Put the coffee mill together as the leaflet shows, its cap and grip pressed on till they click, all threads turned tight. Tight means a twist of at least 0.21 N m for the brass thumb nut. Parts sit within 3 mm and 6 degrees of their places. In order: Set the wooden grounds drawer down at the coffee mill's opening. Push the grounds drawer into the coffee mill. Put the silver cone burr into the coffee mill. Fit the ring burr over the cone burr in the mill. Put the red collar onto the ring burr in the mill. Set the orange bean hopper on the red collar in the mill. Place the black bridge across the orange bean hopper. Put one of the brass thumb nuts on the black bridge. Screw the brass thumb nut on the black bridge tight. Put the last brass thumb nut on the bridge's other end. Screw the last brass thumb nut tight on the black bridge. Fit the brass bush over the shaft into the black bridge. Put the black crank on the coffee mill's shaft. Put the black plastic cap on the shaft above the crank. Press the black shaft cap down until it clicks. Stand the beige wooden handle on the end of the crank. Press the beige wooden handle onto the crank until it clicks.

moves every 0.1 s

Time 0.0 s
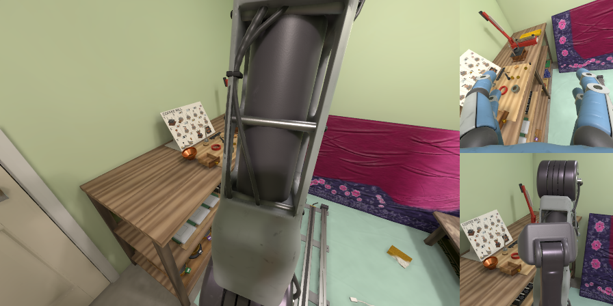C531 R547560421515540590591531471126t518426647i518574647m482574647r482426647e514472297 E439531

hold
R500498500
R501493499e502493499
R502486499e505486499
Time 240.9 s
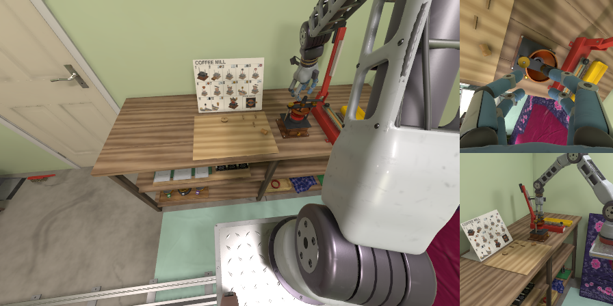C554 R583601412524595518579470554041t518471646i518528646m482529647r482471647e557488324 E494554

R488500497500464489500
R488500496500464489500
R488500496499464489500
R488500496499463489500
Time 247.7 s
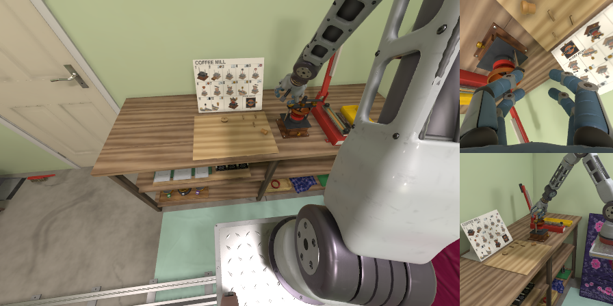C554 R565603409507582556419472551041t518471646i518529646m482529647r482471647e553479313 E494554

R497503499501492498500
R497504499501492497500
R497504500501493497500
R498505500501491497500
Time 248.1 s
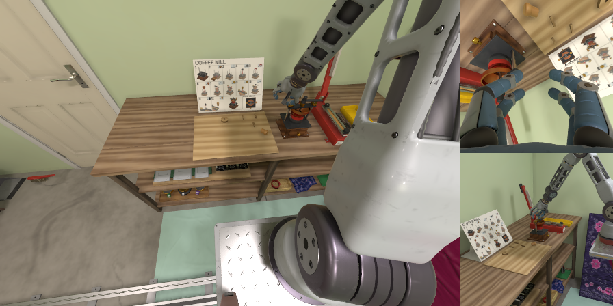C554 R564604409504582557413475541041t518471646i518529646m482529647r482471647e554480314 E494554

R494514499501482494500
R490525498500471491500
R488537498500464490500
R488544497500462491500
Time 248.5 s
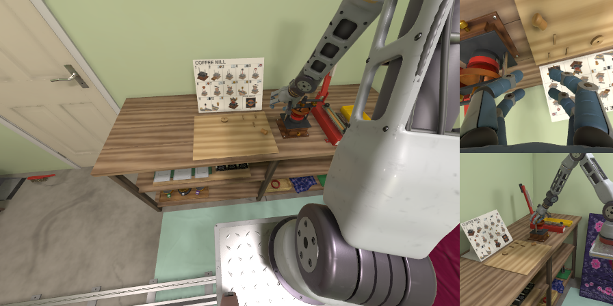C554 R560616408490582556401487502041t518471646i518529646m482529647r482471647e556484320 E494554

R487551497500462493500
R487553498501462494500
R488554498503462496500
R488552498505463497500
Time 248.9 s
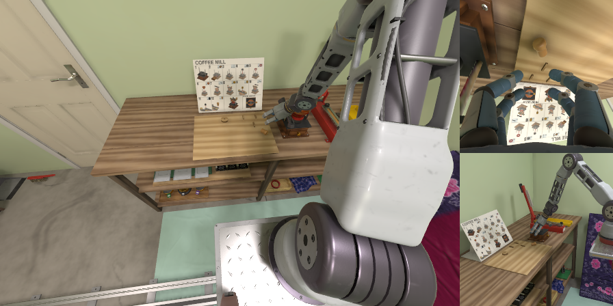C554 R554638407468582547414495450041t518471646i518529646m482529647r482471647e563500334 E494554

R490543498505470498500
R492532499505477499500
R497518499503487500500
hold
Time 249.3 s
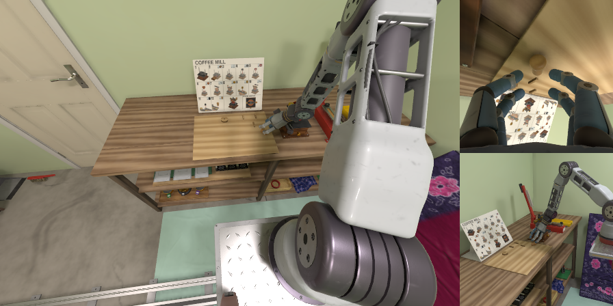C554 R551649406457581541431500427041t518471646i518529646m482529647r482471647e568513342 E494554

hold
hold
R498505500500503500500
R496511499500506500500
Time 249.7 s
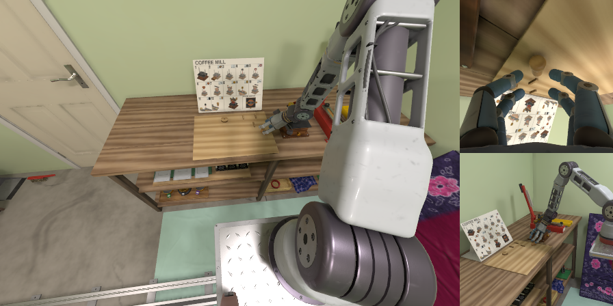C554 R550651406458581542429500429041t518471646i518529646m482529647r482471647e568513343 E494554

R497516499
R499516500
R501511501
R500504500
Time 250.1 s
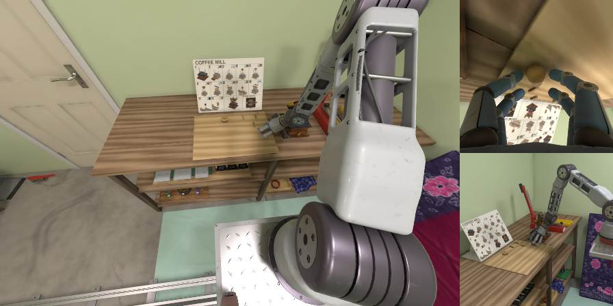C554 R550656406459581543428500431041t518471646i518529646m482529647r482471647e568517345 E494554

hold
Rt500501500i500499500m500498499r500502499
Rt500504500i500496500m500494499r500506499
Rt500504500m500495500r500505500
Rt500504500i500496500m500496500r500504500
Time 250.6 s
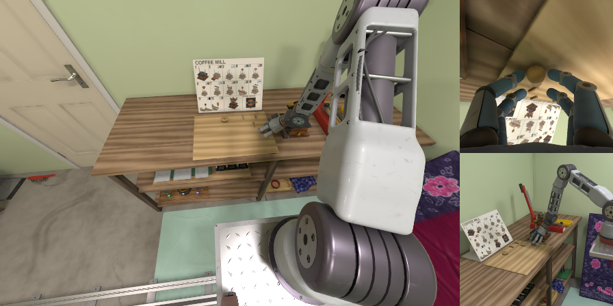C554 R550656406459581543427500431035t518475646i518526646m482525646r482475646e568517345 E494554

Rt500504500i500496500m500496500r500504500
Rt500504500i500496500m500495500r500505500
Rt500504500i500496500
Rt500504500i500496500m500496500r500504500
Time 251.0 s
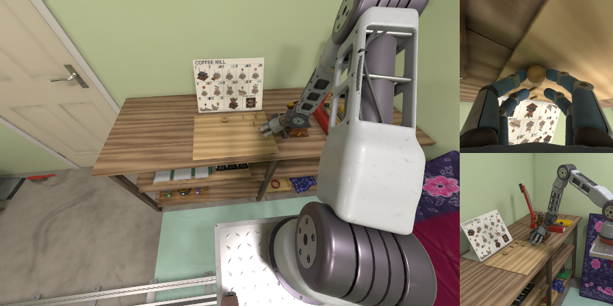C554 R550656406459581543427500431028t518479646i518522646m482520646r482480646e568517345 E494554

Rt500499500i500501500m500496500r500505500
Rm500496500
Rm500496500r500505500
Rm500496500r500505500
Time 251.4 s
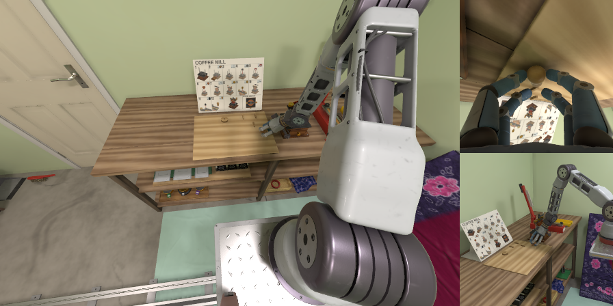C554 R550656406459581543427500431029t518478647i518523647m482515646r482485646e568517345 E494554

Rm500496500r500505500
Rm500496500r500505500
Rm500496500r500505500
Rm500495500r500505500
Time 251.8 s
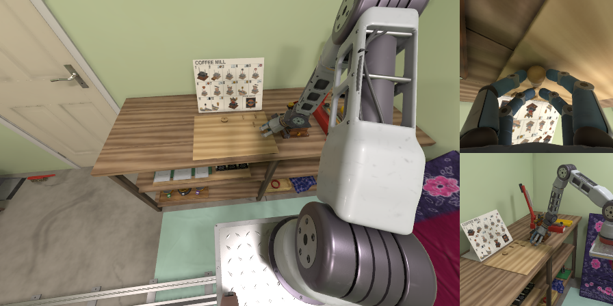C554 R550656406459581543427500431029t518478647i518523647m482511646r482491647e568517345 E494554

Rm500495500r500505500
Rm500495500
Rt500502500i500497500m500497499r500503499
Rt500507498i500490497m500491495r500509495
Rt500503500i500497500m500497499r500502499
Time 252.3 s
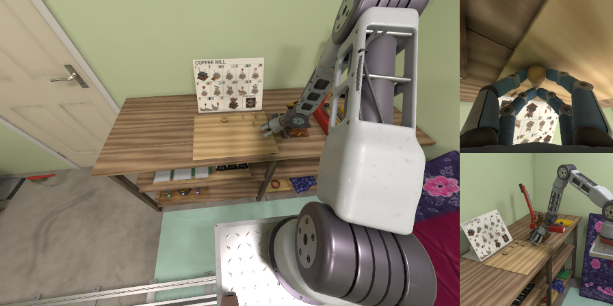C554 R550656406459581543427500431026t518479646i518522646m482507646r482494647e568517345 E494554

Rt500502499i500497499m500495498r500505498
Rt500507498i500490497m500489496r500511495
Rt500511496i500484494m500483492r500517492
Rt500511496i500484494r500517491
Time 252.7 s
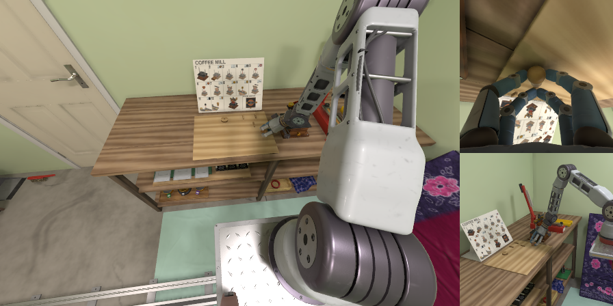C554 R550656406459581543427500431025t518480646i518521646m482506646r482495646e568517345 E494554

Rt500511496r500517491
Rm500483492
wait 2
R500487500
R501472500500502501500
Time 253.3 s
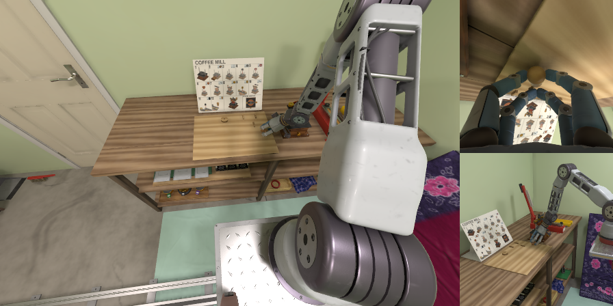C554 R550652406459581543427500431024t518480646i518520646m482506646r482495646e568516345 E494554

R508457500498510505500
R515452500496519511500
R520449499495526515500
R522450499495529516500
